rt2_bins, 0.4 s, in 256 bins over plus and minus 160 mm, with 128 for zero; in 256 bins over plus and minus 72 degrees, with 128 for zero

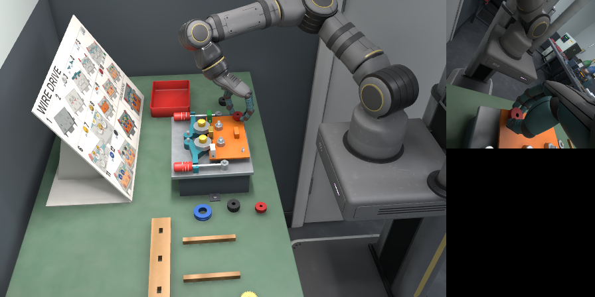R 399 -46 929, 0 0 -100, -84 55 0, 18, tips 14 24 104, 20 53 105, 5 55 106. Base. Camera 507 832 1583, -6 -75 -66, -100 8 0

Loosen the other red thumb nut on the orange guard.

0 128 127 128 128 128 128 246 128 128 128 128 128 128 128 128 128 128 128 128
